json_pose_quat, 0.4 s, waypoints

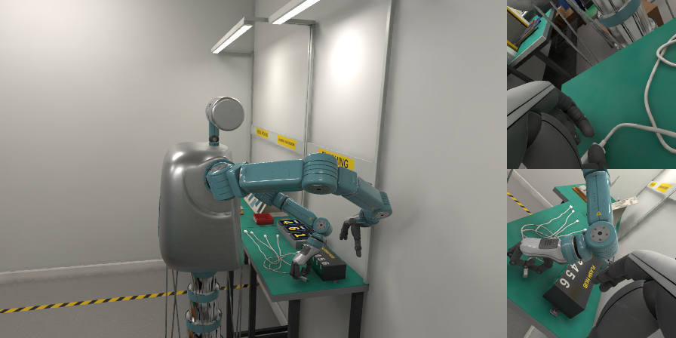R 492 -230 211, 0 12 -99, 1 99 12, 96, tips 15 -12 123, 21 106 124, 4 106 125. L 379 -69 10, 5 2 -100, 92 40 5, 5, tips 18 -33 107, 18 -61 108, 6 -44 74. Base. Camera -129 -1305 706, 23 95 -19, 97 -23 2
{"right": {"position": [0.492, -0.230, 0.211], "rotation": [0.001, 0.005, 0.998, 0.058], "gripper": 0.096, "thumb": [0.015, -0.012, 0.123], "index": [0.021, 0.106, 0.124], "middle": [0.004, 0.106, 0.125]}, "left": {"position": [0.379, -0.069, 0.010], "rotation": [0.015, 0.547, 0.836, 0.022], "gripper": 0.005, "thumb": [0.018, -0.033, 0.107], "index": [0.018, -0.061, 0.108], "middle": [0.006, -0.044, 0.074]}, "base": [0.000, 0.000, 0.000]}

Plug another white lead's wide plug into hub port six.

{"left": {"position": [0.372, -0.074, 0.008], "rotation": [0.016, 0.547, 0.837, 0.023], "middle": [0.006, -0.044, 0.075]}}
